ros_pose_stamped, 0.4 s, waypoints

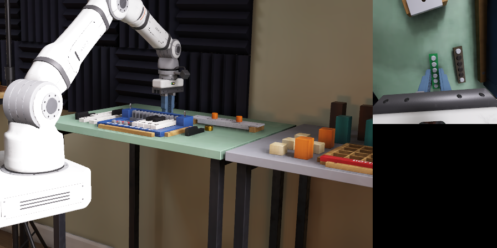R 673 224 795, 0 0 -100, -99 -11 0, 17. Base. Camera -552 -1255 1119, 65 73 -18, 75 -66 3
pose: {position: {x: 0.6729, y: 0.2237, z: 0.7954}, orientation: {x: 0.744, y: -0.669, z: 0.001, w: 0.002}}
gripper: {position: 0.0170}
base: {forward: 0.0000, left: 0.0000, turn_left: 0.000}

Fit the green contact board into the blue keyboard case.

pose: {position: {x: 0.6581, y: 0.2187, z: 0.8210}, orientation: {x: 0.745, y: -0.667, z: 0.000, w: 0.004}}
gripper: {position: 0.0120}
